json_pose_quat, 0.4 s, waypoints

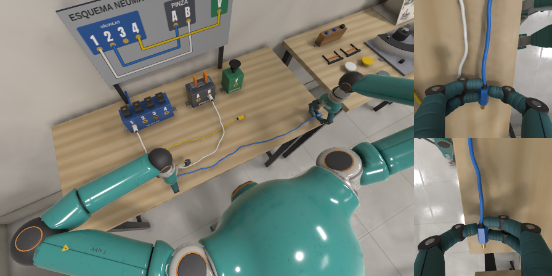R 283 -505 18, 0 0 -100, 100 -8 0, 9, tips 0 -15 129, 12 8 130, -12 13 130. L 353 186 18, -1 0 -100, -99 14 0, 9, tips 0 16 129, 12 -8 131, -12 -13 130. Base. Camera 142 151 768, 36 -21 -91, -50 -87 0
{"right": {"position": [0.283, -0.505, 0.018], "rotation": [0.003, 0.733, 0.680, 0.000], "gripper": 0.009, "thumb": [0.000, -0.015, 0.129], "index": [0.012, 0.008, 0.130], "middle": [-0.012, 0.013, 0.130]}, "left": {"position": [0.353, 0.186, 0.018], "rotation": [0.002, 0.655, -0.756, -0.001], "gripper": 0.009, "thumb": [0.000, 0.016, 0.129], "index": [0.012, -0.008, 0.131], "middle": [-0.012, -0.013, 0.130]}, "base": [0.000, 0.000, 0.000]}

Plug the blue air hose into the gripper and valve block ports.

{"right": {"position": [0.283, -0.505, 0.098], "rotation": [0.003, 0.658, 0.753, -0.009], "gripper": 0.000, "thumb": [0.000, -0.002, 0.121], "index": [0.012, -0.005, 0.123], "middle": [-0.012, 0.003, 0.124]}, "left": {"position": [0.353, 0.186, 0.068], "rotation": [0.001, 0.577, -0.817, 0.000], "gripper": 0.000, "thumb": [0.000, 0.002, 0.121], "index": [0.012, 0.004, 0.123], "middle": [-0.012, -0.002, 0.124]}}
